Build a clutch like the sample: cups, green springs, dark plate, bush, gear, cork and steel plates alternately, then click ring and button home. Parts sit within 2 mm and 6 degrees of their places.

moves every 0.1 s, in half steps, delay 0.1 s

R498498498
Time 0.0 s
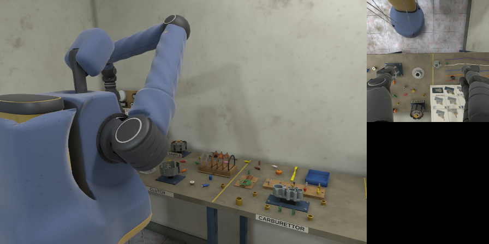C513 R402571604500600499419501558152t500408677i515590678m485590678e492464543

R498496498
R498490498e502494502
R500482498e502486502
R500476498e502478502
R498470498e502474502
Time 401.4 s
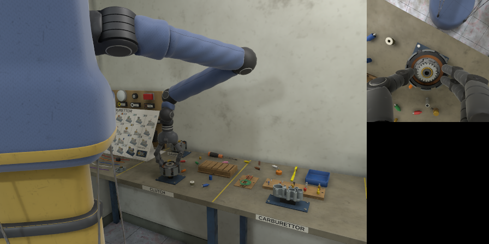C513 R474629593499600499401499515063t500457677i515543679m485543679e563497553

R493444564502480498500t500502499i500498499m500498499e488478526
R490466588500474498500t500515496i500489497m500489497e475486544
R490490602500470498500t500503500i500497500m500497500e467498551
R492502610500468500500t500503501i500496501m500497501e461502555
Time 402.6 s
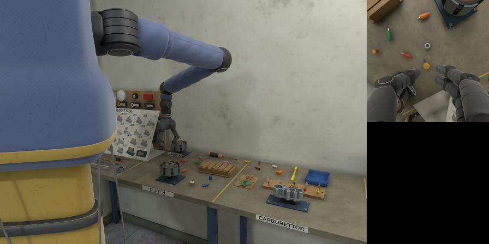C513 R470627650500600499409500458032t500472677i515526678m485526678e540496583

R500562498
R500534494
R498510494
hold
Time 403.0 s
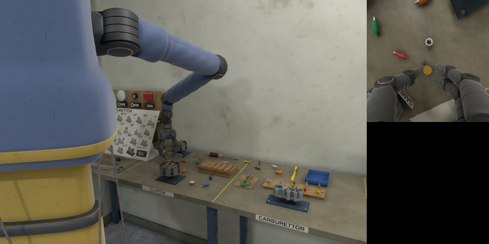C513 R470641652500600499409500458032t500472677i515527678m485526678e537504584

hold
hold
hold
R500496498
R502496496
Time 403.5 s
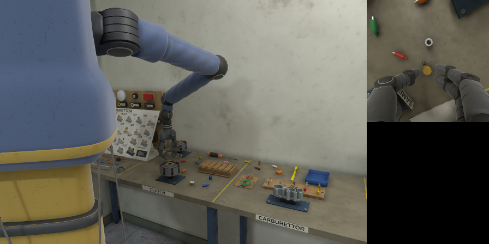C513 R470641651500600500409500458032t500472677i515527678m485526678e537504584

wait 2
R498496498
hold
R498502500
R500514504
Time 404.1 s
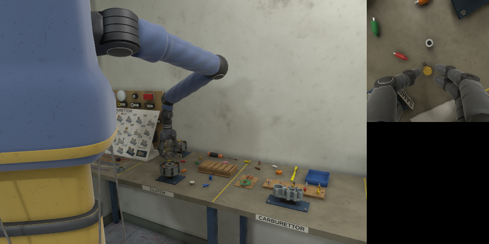C513 R470641651500600500409500458032t500472677i515527678m485526678e537504583

R502522506
R500520504
R498514500
R498512498
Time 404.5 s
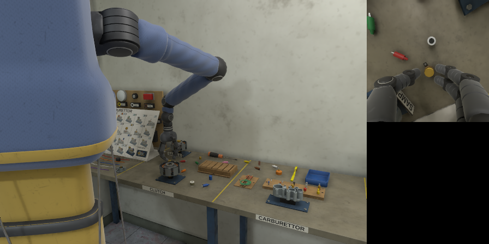C513 R471645653500600500409500458032t500472677i515527678m485526678e536506584

R498510498
R498504498
hold
hold
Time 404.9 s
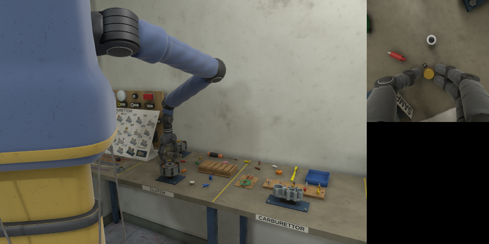C513 R471648653500600500409500458032t500472677i515527678m485526678e535507584

Rt500505500i500496500m500496500
hold
Rt500505500i500496500m500496500
Rt500505500i500496500m500496500
Rt500505500i500496500m500496500
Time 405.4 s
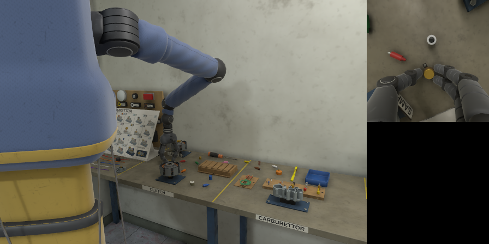C513 R471648653500600500409500458024t500476677i515523678m485523678e535507584

Rt500505500i500496500m500496500
Rt500501500i500496500m500501500
Ri500496500
Rt500499499i500495500
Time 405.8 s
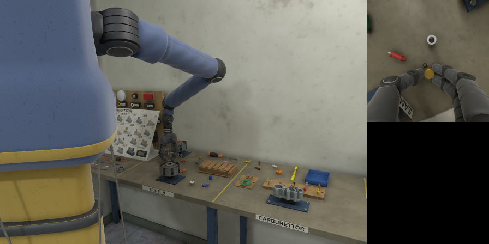C513 R471648653500600500409500458017t500480677i515519678m485521678e535507584

Rt500504499i500499500m500498500
Rt500508498i500498499m500495499
Rt500508498
Rt500507497i500496498m500495498
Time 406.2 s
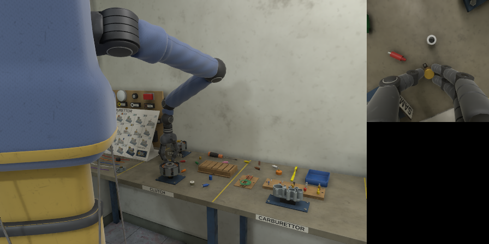C513 R471648653500600500409500458016t500481677i515518678m485521678e535507584

Rt500507497i500494497m500494498
Rt500508497m500493498
Ri500494498
hold
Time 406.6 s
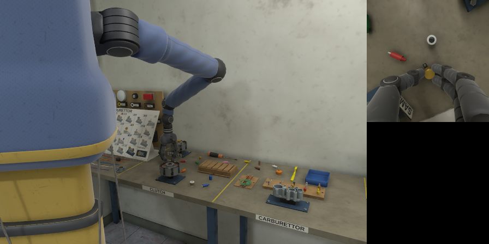C513 R471648653500600500409500458015t500482676i515517677m485521678e535507584

hold
R500464498
R498432494e516466496
R498412480m500493498e526454490
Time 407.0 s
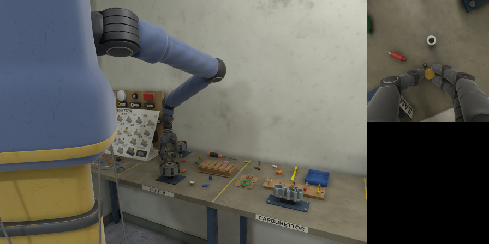C513 R471646653500600500409500458015t500482676i515517678m485521678e536506584

R497410460t500509497i500493498m500492498
R497428432t500510496i500492497m500491497
R498452408t500511496
R498464396m500491497
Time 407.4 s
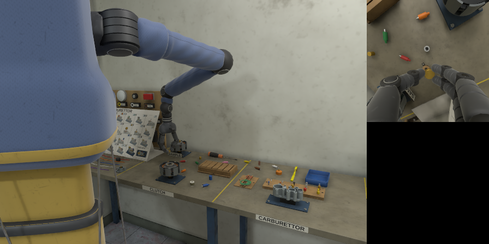C513 R471628644500600501409500458014t500482676i515517678m485521678e544497579

R498466396e543484453
R496468396e541480455
R496468396
R498472396
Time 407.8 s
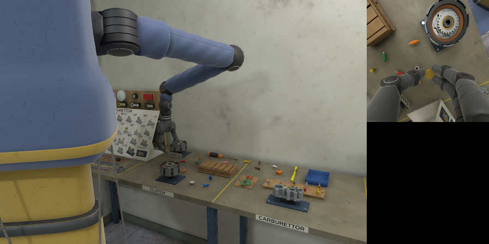C513 R471621622500600501409500458014t500482676i515517677m485521678e554493568

R498480404
R497508434
R497534468
R498530488t500508497i500494498m500492497
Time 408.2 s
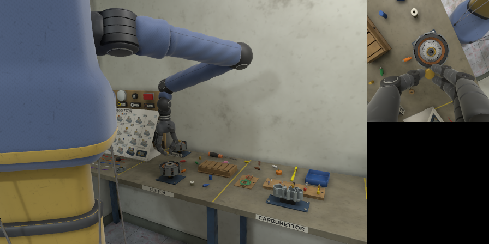C513 R471618603500600501409500458014t500482676i515517677m485521678e560493560

R498508498500500500500t500507498i500495499m500493498
hold
Ri500495498
R498496496
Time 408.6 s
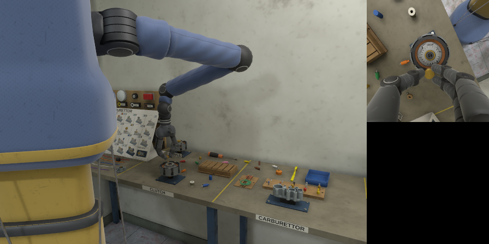C513 R471622602500600500409500458015t500482677i515517678m485521678e560494559

hold
R502498488
R510502472
R517502460e519492470
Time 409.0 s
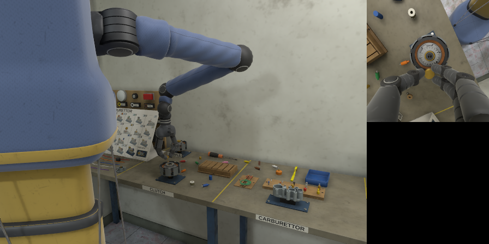C513 R471622601500600500409500458015t500482677i515517677m485521678e561494559

R517502458
R511504466
R506510480
R500510494
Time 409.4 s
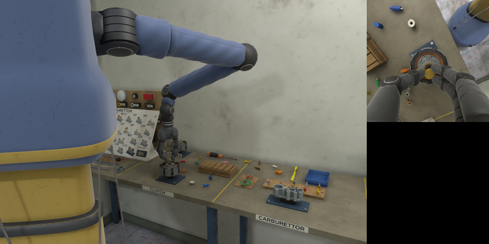C513 R475624593500600500409500458015t500482677i515517677m485521678e564493553

R498508500
R498504500
R498504498
hold
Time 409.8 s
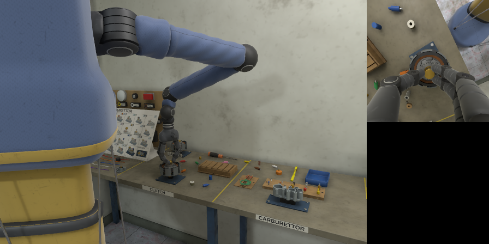C513 R475626593500600500409500458015t500482677i515517677m485521678e564494553

hold
R498498498
hold
hold
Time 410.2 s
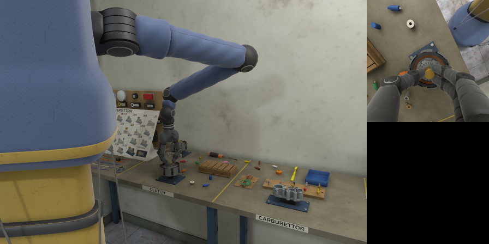C513 R475627593500600500409500458015t500482677i515517677m485521678e564495553

Rt500504499i500498499m500497499
Rt500501500i500499500m500500501
Rt500499500i500501500m500502500
Rt500497500i500503500m500503500
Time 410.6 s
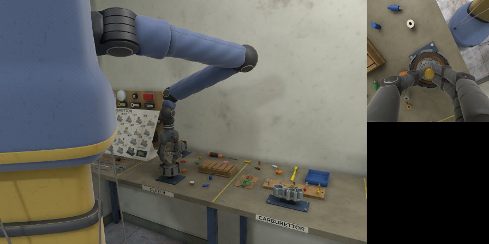C513 R475627593500600500409500458016t500481677i515518678m485521678e564495553

Rt500496500i500504500m500504500
Rt500494499i500506500m500505500
Rm500506500
hold
